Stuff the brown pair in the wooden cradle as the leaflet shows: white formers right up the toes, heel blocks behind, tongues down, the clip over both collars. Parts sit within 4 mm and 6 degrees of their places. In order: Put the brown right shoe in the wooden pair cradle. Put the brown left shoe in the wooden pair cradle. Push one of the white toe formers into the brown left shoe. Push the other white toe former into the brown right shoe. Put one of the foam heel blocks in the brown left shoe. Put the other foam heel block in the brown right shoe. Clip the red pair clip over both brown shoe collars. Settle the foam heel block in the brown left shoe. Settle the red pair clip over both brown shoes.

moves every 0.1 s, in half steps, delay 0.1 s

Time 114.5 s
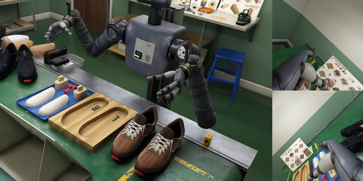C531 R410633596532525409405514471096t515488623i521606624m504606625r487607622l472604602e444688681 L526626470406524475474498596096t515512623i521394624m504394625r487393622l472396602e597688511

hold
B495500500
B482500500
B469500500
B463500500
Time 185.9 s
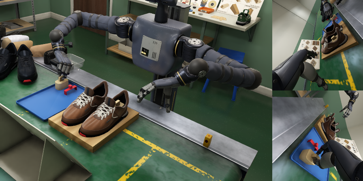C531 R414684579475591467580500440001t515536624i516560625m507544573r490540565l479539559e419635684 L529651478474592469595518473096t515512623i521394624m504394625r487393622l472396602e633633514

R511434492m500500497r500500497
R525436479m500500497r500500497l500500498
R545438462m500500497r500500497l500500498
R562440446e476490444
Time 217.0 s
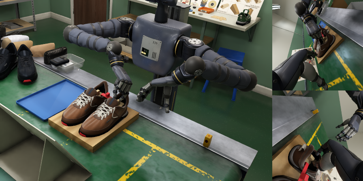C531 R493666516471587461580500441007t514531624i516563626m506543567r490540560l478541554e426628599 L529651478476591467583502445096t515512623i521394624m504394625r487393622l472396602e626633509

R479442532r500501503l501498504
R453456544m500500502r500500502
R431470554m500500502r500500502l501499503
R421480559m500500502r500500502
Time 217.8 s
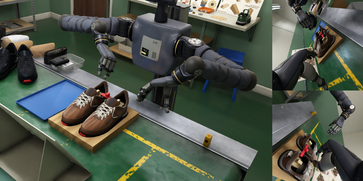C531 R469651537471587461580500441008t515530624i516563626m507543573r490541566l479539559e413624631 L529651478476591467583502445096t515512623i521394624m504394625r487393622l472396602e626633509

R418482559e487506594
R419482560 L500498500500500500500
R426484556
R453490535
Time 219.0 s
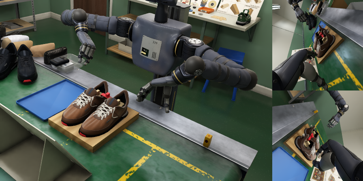C531 R447646553471587461580500440008t515530624i516563626m507543574r490541566l479539559e411626653 L529651478476591467583502445096t515512623i521394624m504394625r487393622l472396602e627632509

hold
hold
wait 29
R531512474503500496500t500498500i499502500
R563524448508500493500
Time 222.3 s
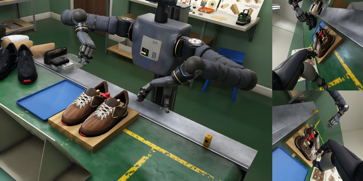C531 R450647551472588462580500440009t515530624i516564626m507543574r490541566l479539559e411627650 L529651478476591467583502445096t515512623i521394624m504394625r487393622l472396602e627632509

R575528436511500494500e505494404
R576528438509500495500e511490407
R577528440508500493500e517494406
R575528441507500492500e523500408
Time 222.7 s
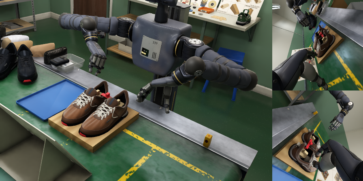C531 R466654537476592468580501441011t515528624i515565626m507543574r490541566l479539559e413625629 L529651478476591467583502445096t515512623i521394624m504394625r487393622l472396602e627632509

R571530443508500493500e527502412
R564532447506500494500
R544540464503500496500
R523548483
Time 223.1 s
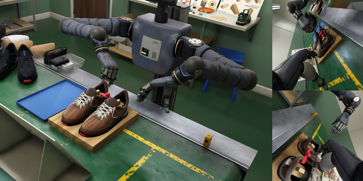C531 R480661526480594473580500440011t515528624i515565626m507543574r490541566l479539559e419627613 L529651478476591467583502445096t515512623i521394624m504394625r487393622l472396602e627632509

R507544496
R500534500500500500500
R498528501
R500526500
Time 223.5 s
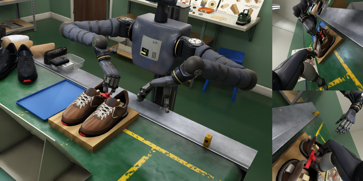C531 R480670526480594473580500440011t515528624i515565626m507543574r490541566l479539559e419631612 L529651478476591467583502445096t515512623i521394624m504394625r487393622l472396602e627632509

R501516502
hold
hold
hold
hold
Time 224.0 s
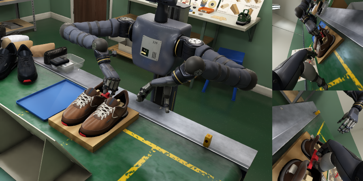C531 R481672526480594473580500440011t515528624i515565626m507543574r490541566l479539559e419632612 L529651478476591467583502445096t515512623i521394624m504394625r487393622l472396602e627632509

Rt500505500i501494500
R500498500
Rt500505500i501494500
R500500500t500504500i501494500
Rt500501500i500498500
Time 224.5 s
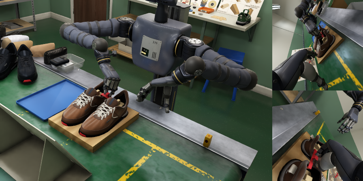C531 R481671526480594473580500440004t515532624i516560626m507543574r490541566l479539559e419632612 L529651478476591467583502445096t515512623i521394624m504394625r487393622l472396602e627632509

R500500500t500505499i500495498m500500499r500500499
Rt501509497i501491496m500500497r500500497l501500497
Ri501492497
R500496500t501510497i502491497m500500497r500500497
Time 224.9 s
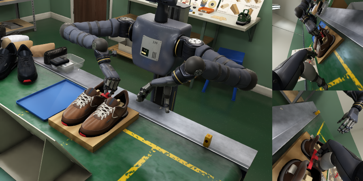C531 R481671526480594473580500440002t515533624i516558625m507543572r490541564l479539558e419632612 L529651478476591467583502445096t515512623i521394624m504394625r487393622l472396602e627632509

R499492498m500500497r500500497l501500497
Rm500500497
Rm500500497r500500497
Rm500500497r500500497l500500498
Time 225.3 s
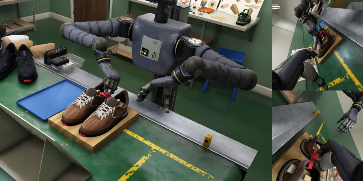C531 R480670525480594473580500440002t515534624i517558625m507543569r490540561l480539554e419632612 L529651478476591467583502445096t515512623i521394624m504394625r487393622l472396602e627632509

hold
Rm500500497r500501497l500501498
hold
hold
Rm500501498r499501499l500501499
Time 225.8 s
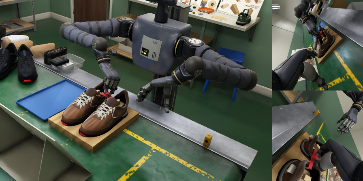C531 R480671525480594473580500440002t515534624i517558625m507544564r490541557l479540552e419632612 L529651478476591467583502445096t515512623i521394624m504394625r487393622l472396602e627632509

hold
R501500502496502500500
R501500502491506500500m500501499r500502499l500501500
R501502502488506500500
R501504502491504500500
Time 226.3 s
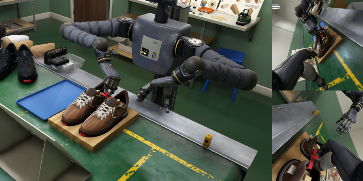C531 R481671525479593470579498438003t515534624i517558625m507545563r490543556l478541551e418633613 L529651478476591467583502445096t515512623i521394624m504394625r487393622l472396602e627632509

R501504502496502500500
R500504500497502499500
R500504500
hold
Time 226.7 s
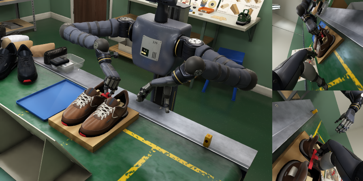C531 R481671525479592467577495437003t515534624i517558625m507545562r490543556l478542551e418634614 L529651478476591467583502445096t515512623i521394624m504394625r487393622l472396602e627632509

hold
hold
R500498500t501505499i500496499
Rt501500500i500499500
Rt500498500i500501500
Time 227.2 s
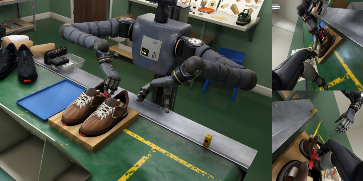C531 R481671526479592467577495437004t515533624i516559626m507545562r490543556l478542551e418634614 L529651478476591467583502445096t515512623i521394624m504394625r487393622l472396602e627632509

Rt500497500i500502500
Rt500496500i500504500
Rt500493500i499509500m500500502r500499502l500499501
Rm500497504r500498505l501497503
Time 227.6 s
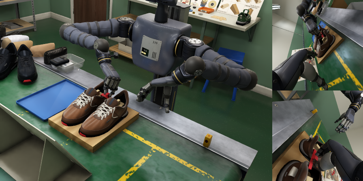C531 R481671525479592467577495437009t515530624i516562626m507545562r490543556l478542551e418634614 L529651478476591467583502445096t515512623i521394624m504394625r487393622l472396602e627632509

R500498500i499506500m500499506r500499504l501498505
R500480500m500500506r500497504l500499503e499482498
R498456501m499500506r500498504l500500502e500468500 Le499498498
R495438507m499500506l500500502
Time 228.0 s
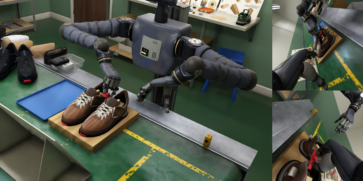C531 R481668525479592467577495437017t515525624i515569626m507544569r490540561l478539555e418630614 L529651478476591467583502445096t515512623i521394624m504394625r487393622l472396602e627632509

R485434515m500499504
R467444532m500500502r500500502
R448458547m500500501l500500502
R438466557r500500502
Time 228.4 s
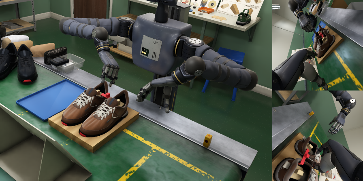C531 R476656530479592466578495437017t515524624i515569626m506543574r490540564l478539557e415626622 L529651478476591467583502445096t515512623i521394624m504394625r487393622l472396602e627632509

R433468562r500501501
R431468561l501500501
R432468560e489496584
R433468562e493496583
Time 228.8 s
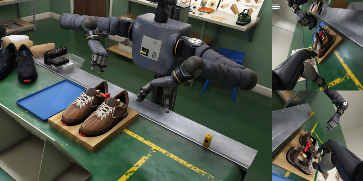C531 R461649543479592466578495437017t515524624i515569626m506543574r490540566l479539559e411625640 L529651478476591467583502445096t515512623i521394624m504394625r487393622l472396602e627632509

R436470558e498496576
R460482535e501498543
hold
hold
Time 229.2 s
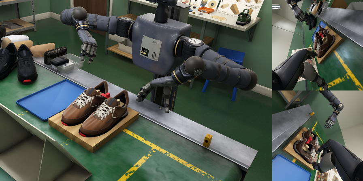C531 R450644553479592466578495437017t515524624i515569626m506543574r490540566l479539559e411625651 L529651478476591467583502445096t515512623i521394624m504394625r487393622l472396602e627632509

hold
R501500502
R499500503
hold
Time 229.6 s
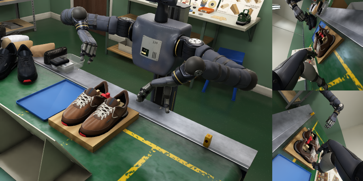C531 R451644553479592467578495437017t515524624i515569626m506543574r490540566l479539559e411625651 L529651478476591467583502445096t515512623i521394624m504394625r487393622l472396602e627632509

hold
hold
hold
hold
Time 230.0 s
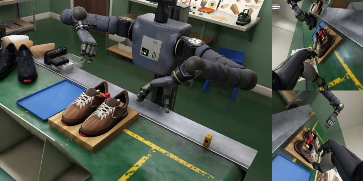C531 R451644553479592467577495437017t515524624i515569626m506543574r490540566l479539559e411625651 L529651478476591467583502445096t515512623i521394624m504394625r487393622l472396602e627632509

hold
hold
hold
hold
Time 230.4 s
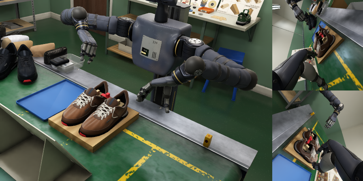C531 R451644553479592467577495437017t515524624i515569626m506543574r490540566l479539559e411625651 L529651478476591467583502445096t515512623i521394624m504394625r487393622l472396602e627632509

hold
hold
hold
hold
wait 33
done
